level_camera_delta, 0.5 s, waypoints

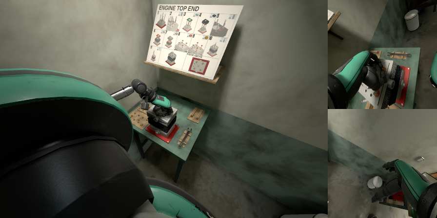R 577 148 -108, 0 100 0, 68 0 73, 96, tips 15 -12 123, 21 106 124, 4 106 125, -13 107 122, -28 104 102. L -4 456 397, -1 100 1, -99 -1 -16, 2, tips 17 -35 105, 18 -58 108, 6 -45 63, -10 -41 57, -22 -41 51. Base. Head 43 45. Camera 641, 0 71 70, 100 1 0

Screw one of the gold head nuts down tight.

R500500499 L500501499499566499498t501496498i501508496m500501500r500498499l500500500 B500500500
